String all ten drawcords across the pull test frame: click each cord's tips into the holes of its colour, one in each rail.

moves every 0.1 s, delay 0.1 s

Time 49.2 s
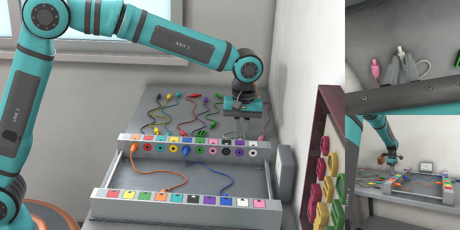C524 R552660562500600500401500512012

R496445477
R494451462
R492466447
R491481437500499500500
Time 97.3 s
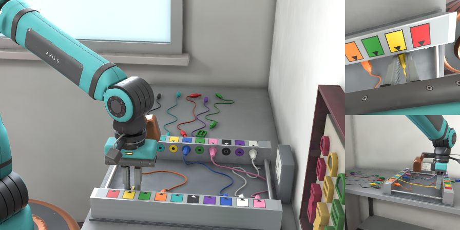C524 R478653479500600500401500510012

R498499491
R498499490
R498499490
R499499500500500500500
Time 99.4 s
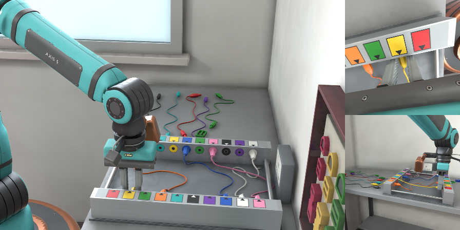C524 R478653477500600501401500510024

hold
R500496501
R500487502499500500500
R500476508498500500503
R501464521
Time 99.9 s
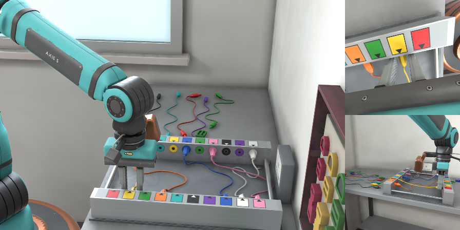C524 R478651478500600501401499510024

R503461536
R505470552
R506484563
R507494570
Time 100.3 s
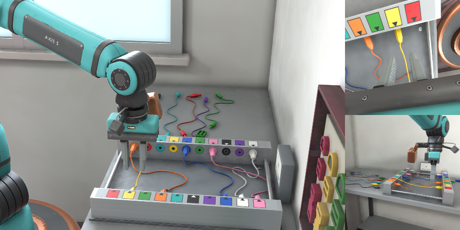C524 R479640489500600499401500510027

R507499572
R507501573
R507502572
R507501573
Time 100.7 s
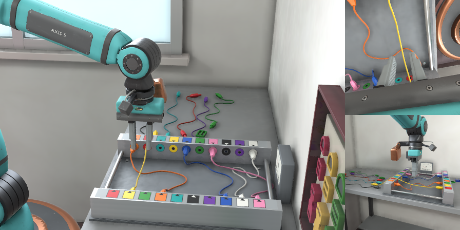C524 R482640512499600499401499510027

R507501572
R507502573
R507502572
R507503573
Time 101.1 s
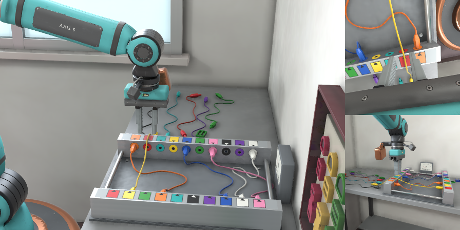C524 R484640535499600499401500510027

R507504572
R507507572
R507509567
R505509556
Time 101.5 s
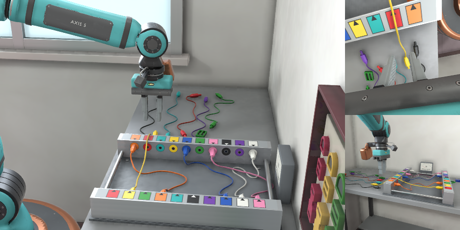C524 R486642558500600499401500510027

R504508541
R502505523
hold
R499500503501501500500
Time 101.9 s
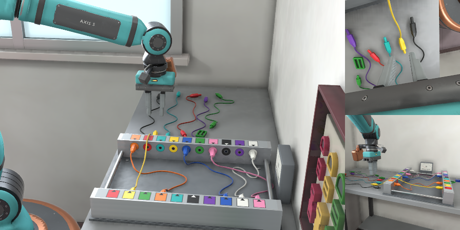C524 R488645571499600499401500510027

R499499501
hold
hold
R499506498500498499500
R498515495500497499500
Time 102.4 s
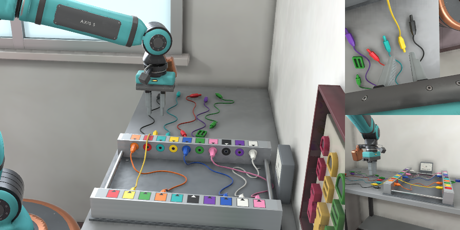C524 R488645572499600500401499511027

R497530492500494500500
R497541491501493500500
R498541493501494500500
R499533496
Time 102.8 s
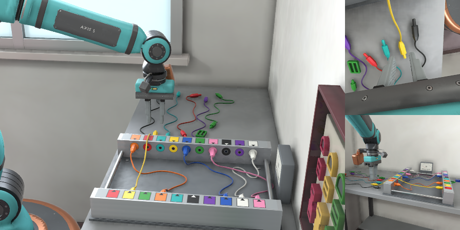C524 R487652570500600500400500506027

R499520498
hold
hold
R499499500500499500473
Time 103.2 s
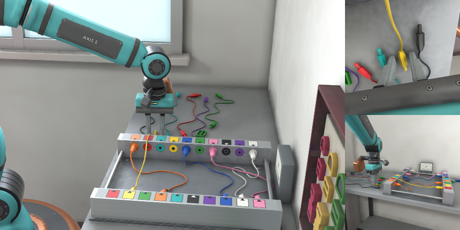C524 R487661569500600500400500503027

hold
hold
R499499500
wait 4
R499499499
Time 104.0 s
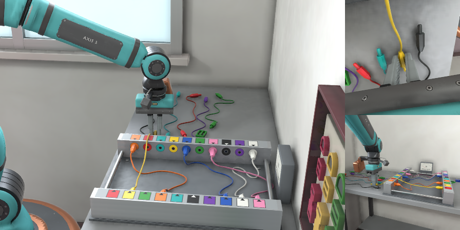C524 R487662569500600500400500502012

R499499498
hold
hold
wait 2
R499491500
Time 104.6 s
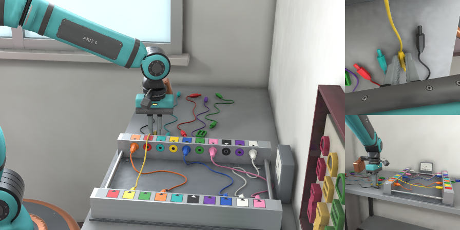C524 R487662569500600500400500502012

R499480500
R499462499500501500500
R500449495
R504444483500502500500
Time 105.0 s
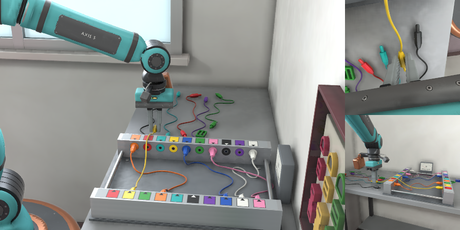C524 R487655569500600500400500503013

R507449468500502500500
R511464453500502500500
R514479441499503500500
R515491435
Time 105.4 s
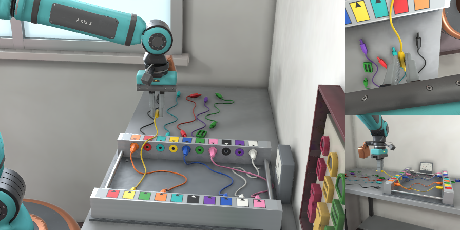C524 R490639558500600501400500505013

R516497433499503500500
R516499432
R516502433500503500500
R515511438
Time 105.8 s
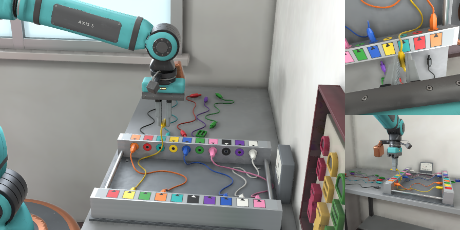C524 R495638537500600501400500508012

R513522446499502499500
R509533465
R505539484
R503532500499501500500
